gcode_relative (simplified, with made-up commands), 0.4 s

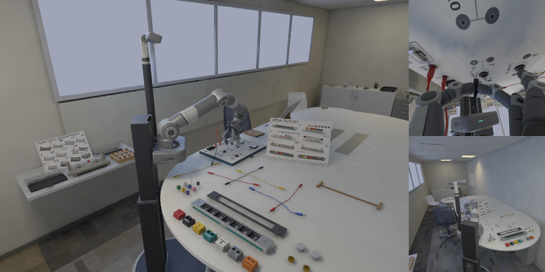R 475 307 84, -45 -43 -78, 51 -85 17, 4, tips 0 -16 159, 30 94 176, 0 11 160, -30 94 177. Base. Camera 197 -1453 798, 5 94 -35, 100 -7 -2

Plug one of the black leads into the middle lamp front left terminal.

G91 G1 X10.1 Y8.5 Z-8.3 A0.0 B0.0 C0.0 S0.0
M100 (thumb) 0.0 -5.3 4.4
M100 (index) 0.0 -2.3 1.3
M100 (middle) 0.0 8.4 7.4
M100 (ring) 0.0 -2.1 0.6
